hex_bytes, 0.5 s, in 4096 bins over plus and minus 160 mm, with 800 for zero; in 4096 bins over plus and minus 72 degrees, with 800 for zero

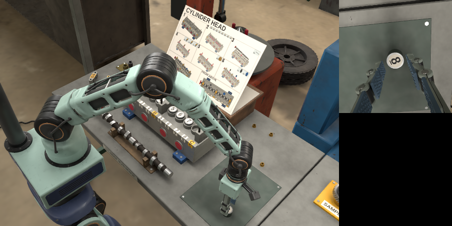R 211 1056 595, 0 100 0, -61 0 -79, 44. Base. Camera 1120, 0 71 70, 100 0 0

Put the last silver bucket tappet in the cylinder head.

8007FE8CE800800807AE8800800800
